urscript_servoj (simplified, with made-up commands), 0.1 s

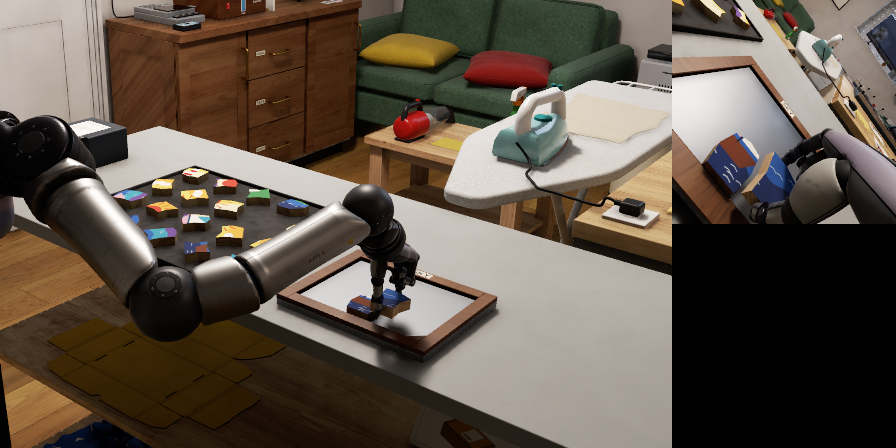R joints 131 131 73 94 -103 -71 -20, 262 -596 894, 0 0 -100, 96 -29 0, 30, tips 13 9 104, 12 65 105, 5 38 53, -9 36 47. Torso joints 741. Base. Camera -913 -849 1522, 88 26 -39, 29 -96 3
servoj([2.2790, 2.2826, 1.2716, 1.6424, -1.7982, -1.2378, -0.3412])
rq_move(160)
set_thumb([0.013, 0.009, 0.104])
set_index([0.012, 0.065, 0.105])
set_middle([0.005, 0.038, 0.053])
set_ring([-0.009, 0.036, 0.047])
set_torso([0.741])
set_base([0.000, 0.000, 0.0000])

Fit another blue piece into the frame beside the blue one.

servoj([2.2754, 2.2874, 1.2610, 1.6572, -1.8145, -1.2226, -0.3333])
rq_move(208)
set_thumb([0.014, 0.022, 0.103])
set_index([0.013, 0.053, 0.104])
set_middle([0.005, 0.037, 0.054])
set_ring([-0.009, 0.035, 0.047])
set_base([0.000, 0.000, 0.0001])
